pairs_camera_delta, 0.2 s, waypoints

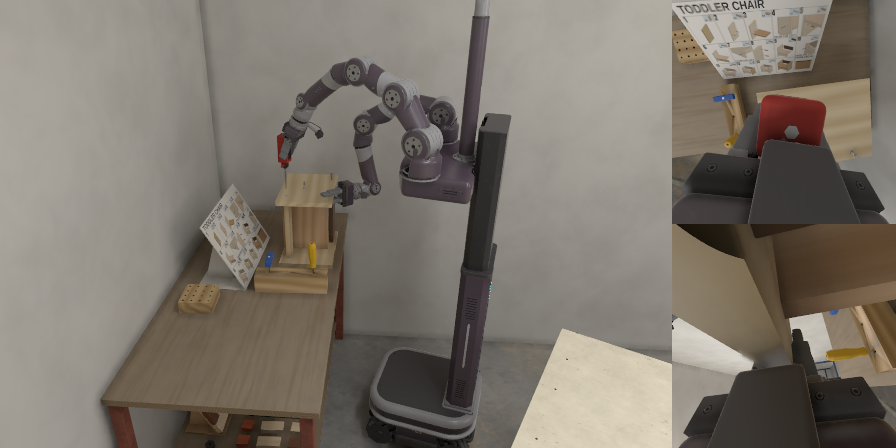R -45 -102 2102, -87 23 -44, 1 89 45, 22. L -188 -270 2018, -37 75 54, 38 -41 83, 46. Base. Camera 1908, 0 -89 -45

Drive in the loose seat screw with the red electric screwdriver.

R: position x=+2 y=-2 z=-1 rotation rx=+0.7 ry=+0.1 rz=-0.1 grip=-22 | L: position x=+1 y=-14 z=-7 rotation rx=+0.0 ry=-0.2 rz=-0.1 grip=-10 | base forward=+0 left=+0 turn_left=+0.0
